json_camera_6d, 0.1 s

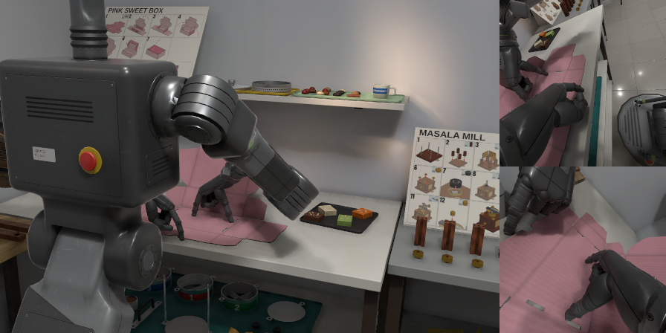R -110 146 1463, 0 95 30, -92 -11 36, 73, tips 15 -13 123, 15 107 123, 6 44 74, -10 40 66, -21 39 59. L -244 182 1320, -8 99 9, -98 -6 -21, 0, tips 32 -78 94, 30 -110 121, 5 -40 64, -10 -37 59, -22 -38 54. Base. Camera 536, 2 -97 -26
{"right": {"position": [-0.110, 0.146, 1.463], "rotation": [-0.382, 0.277, -0.882, -0.924, -0.115, 0.365], "gripper": 0.073, "thumb": [0.015, -0.013, 0.123], "index": [0.015, 0.107, 0.123], "middle": [0.006, 0.044, 0.074], "ring": [-0.010, 0.040, 0.066], "little": [-0.021, 0.039, 0.059]}, "left": {"position": [-0.244, 0.182, 1.320], "rotation": [0.206, 0.100, -0.973, -0.975, -0.063, -0.212], "gripper": 0.000, "thumb": [0.032, -0.078, 0.094], "index": [0.030, -0.110, 0.121], "middle": [0.005, -0.040, 0.064], "ring": [-0.010, -0.037, 0.059], "little": [-0.022, -0.038, 0.054]}, "base": [0.000, 0.000, 0.000]}

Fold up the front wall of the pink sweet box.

{"right": {"position": [-0.111, 0.156, 1.464], "rotation": [-0.380, 0.272, -0.884, -0.925, -0.106, 0.365], "gripper": 0.058, "thumb": [0.015, -0.005, 0.125], "index": [0.016, 0.107, 0.123], "middle": [0.006, 0.044, 0.074], "ring": [-0.010, 0.040, 0.065], "little": [-0.021, 0.039, 0.059]}, "left": {"position": [-0.243, 0.184, 1.326], "rotation": [0.211, 0.158, -0.965, -0.975, -0.034, -0.219], "gripper": 0.000, "thumb": [0.032, -0.078, 0.094], "index": [0.028, -0.110, 0.121], "middle": [0.005, -0.040, 0.064], "ring": [-0.010, -0.037, 0.060], "little": [-0.022, -0.038, 0.054]}, "base": [0.000, 0.000, 0.000]}
